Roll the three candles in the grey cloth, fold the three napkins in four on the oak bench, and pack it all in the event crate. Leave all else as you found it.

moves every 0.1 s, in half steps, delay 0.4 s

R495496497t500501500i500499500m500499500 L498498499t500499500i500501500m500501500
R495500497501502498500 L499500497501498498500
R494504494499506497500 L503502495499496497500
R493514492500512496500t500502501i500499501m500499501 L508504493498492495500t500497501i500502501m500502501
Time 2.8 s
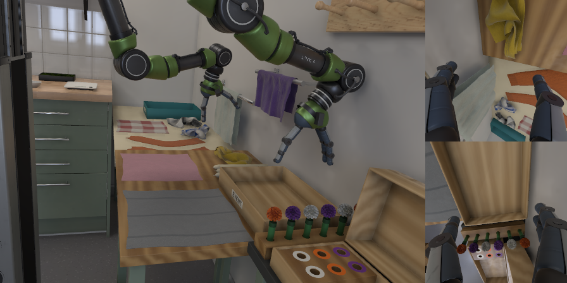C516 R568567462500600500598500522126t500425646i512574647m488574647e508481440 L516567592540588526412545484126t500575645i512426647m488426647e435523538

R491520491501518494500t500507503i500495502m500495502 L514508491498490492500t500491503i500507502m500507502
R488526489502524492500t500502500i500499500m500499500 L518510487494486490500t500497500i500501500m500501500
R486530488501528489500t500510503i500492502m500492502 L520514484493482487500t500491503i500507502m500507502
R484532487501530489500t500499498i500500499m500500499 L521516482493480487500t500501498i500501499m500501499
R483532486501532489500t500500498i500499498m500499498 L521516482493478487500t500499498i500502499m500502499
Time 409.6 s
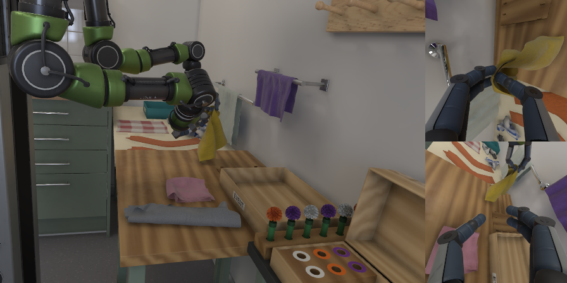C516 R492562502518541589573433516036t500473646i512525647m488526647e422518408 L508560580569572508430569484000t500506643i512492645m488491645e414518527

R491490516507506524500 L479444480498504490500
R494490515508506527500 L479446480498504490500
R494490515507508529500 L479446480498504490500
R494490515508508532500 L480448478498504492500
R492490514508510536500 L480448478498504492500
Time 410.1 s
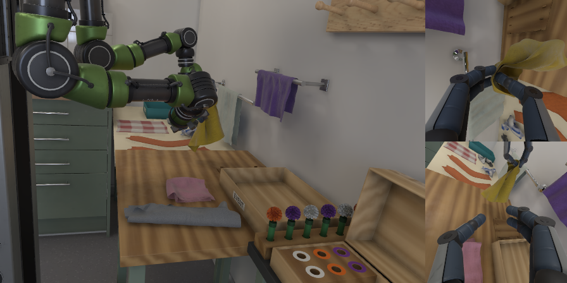C516 R490559506516536592580440509036t500473646i512525647m488526647e424518409 L504548575574567506434574486000t500506643i512492645m488491645e408519523

R492490514507510538500 L480450478498506490500
R495492513506512540500 L479450480498506490500
R495492513505514541500 L479454480498506490500
R495494513505514541500 L483456482498504492500
R494496511505512537500 L483462484499504493500
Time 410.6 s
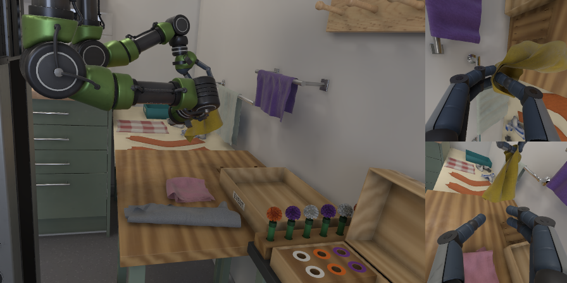C516 R489558509514534593592460501036t500473646i512525647m488526647e426519411 L500536571579562503439578486000t500506643i512492645m488491645e405519520

R496496507505510530500 L487470486498504495500
R495498504504508522500 L490478490
L495488493499502497500
R497498501502502505500 L496494495
hold
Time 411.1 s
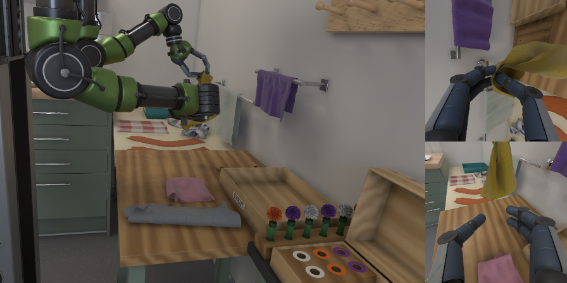C516 R488556513512535593599489491036t500473646i512525647m488526647e428519412 L496526567583556499444582487000t500506643i512492645m488491645e403519518

hold
L498498499
hold
hold
hold
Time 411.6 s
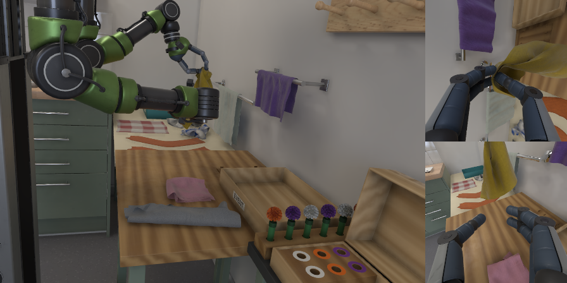C516 R488556513512534593599500487036t500473646i512525647m488526647e429519412 L495523565584555498445583488000t500506643i512492645m488491645e402519518

hold
hold
R496500498500502500500 L499500497500496500500
R496500500502504501500 L501500494500490500500
R494500499502506501500 L505500491501482498500
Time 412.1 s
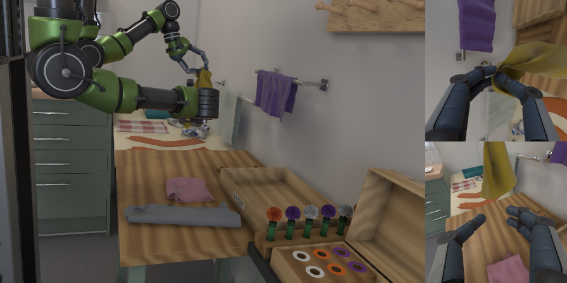C516 R488556513512534593599500487036t500473646i512525647m488526647e429519412 L495523565584555498445583488000t500506643i512492645m488491645e402519518

R491498500503510499500 L507502488501476498500
R490498502505512498500 L509502487502470496500
R489496503505514498500 L510504485500466496500
R491498504505514498500 L510504485500464496500
R491498504505514498500 L511504483499464497500
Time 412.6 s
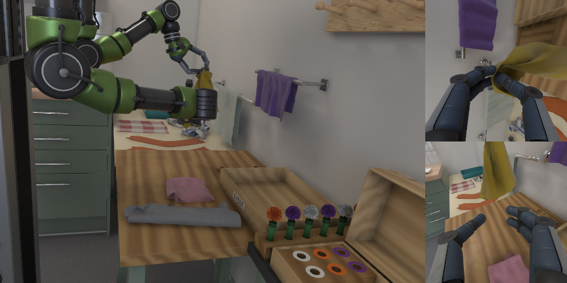C516 R488556514514534593599500485036t500473646i512525647m488526647e428519412 L496524565584555503446583484000t500506643i512492645m488491645e401519517

R491498504505514498500 L511504483501464498500
R491500504505516498500 L513502484502464496500
R490500506505516498500 L512504486502464496500
R491500509505514498500t500501500m500499500 L510504485501464498500
R491498509505514498500 L511504483501464498500
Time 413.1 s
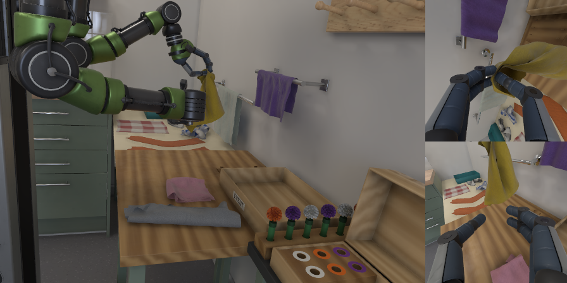C516 R486556515524530592597500475036t500473646i512526647m488526647e423518408 L499525562581553525454584471000t500506643i512492645m488491645e395518514

R493498510505514498500 L513502484501464498500
R493498510505514498500 L513504484499464497500
R494500508504514497500 L513504484499464497500
R493500510504514497500 L513504484501464498500
R494500511504514497500i500499500 L513502484501464498500
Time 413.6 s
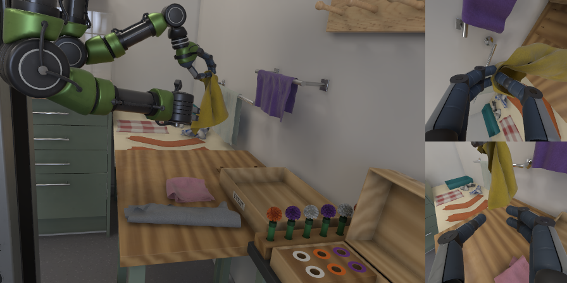C516 R485556516535526590593500464035t500474646i512526647m488525647e420518405 L502526560572551547465585461000t500506643i512492645m488491645e393518517

R493500512505514498500 L513504484501464498500
R495500513505514498500 L513504484501462498500
R494500515505514498500 L513504484501462498500
R494500515504514497500 L512502486503464499500
R493498517505512496500 L512502486503464499500m500510496
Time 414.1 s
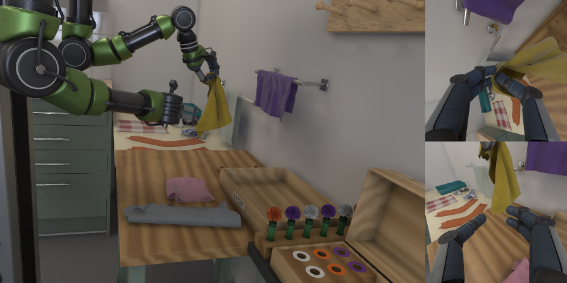C516 R484556519545523586589500454034t500474646i512525647m488525647e419517402 L505527557557550565478586453000t500506643i512492645m488491645e398518520

R493498517505512496500m500499500 L512502486503464499500
R494498520506512497500 L513504484501464498500
R494500520506514497500 L513504484501464498500
R496500520505514496500 L513504484501464498500
R496500520505514496500 L512502486503462499500
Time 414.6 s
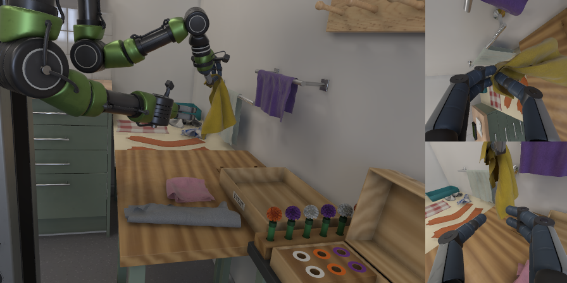C516 R484556522554519582584500445034t500474646i512525647m488525647e421517400 L507528554536549579492587451000t500506643i512492645m488491645e408519521

R495500522505512496500 L512502486502462501500
R495500522504512497500t500501500 L511502488502464501500
R495498522504510497500 L511502488502466501500
R496500520504510497500 L510502490503470499500
R496500516502508496500 L507502490501476498500
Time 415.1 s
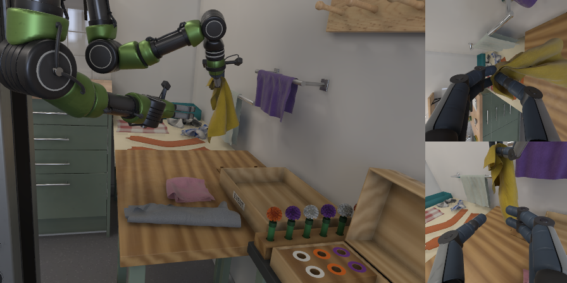C516 R483556527563514576577500436033t500474646i512525647m488524647e424518402 L510529551510547588508587452000t500506643i512492645m488491645e423517519

R497502510501506498500 L504500493500484500500
R497500505 L500500496500492500500
L498498499500496500500
R497498501
hold
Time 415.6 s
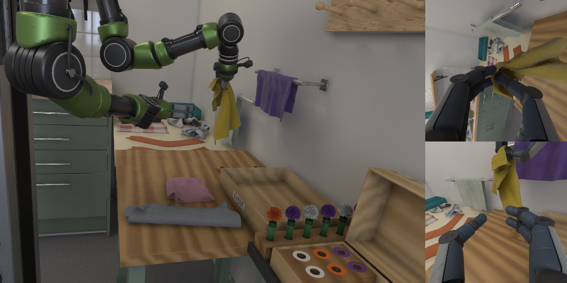C516 R483556531569511572572500431032t500475646i512525647m488524647e427518404 L512530549492546588518588456000t500506643i512492645m488491645e432515518

L498500499
hold
hold
hold
hold
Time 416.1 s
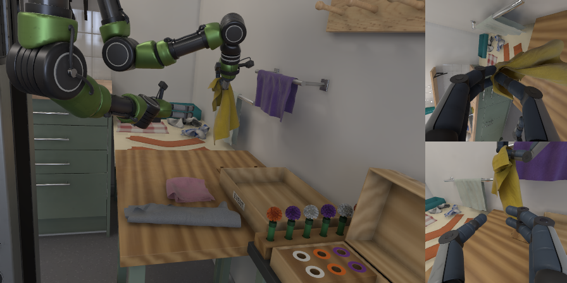C516 R483556531569511571572500430032t500475646i512525647m488524647e427518405 L512530549490546588519588456000t500506643i512492645m488491645e433515518

hold
R505500507502500496500i500499500m500499500
R515502515506500494500i500499500
R529504527509500491500t500504499i500497499m500497499
R537506536510500490500t500502500i500498500m500498500
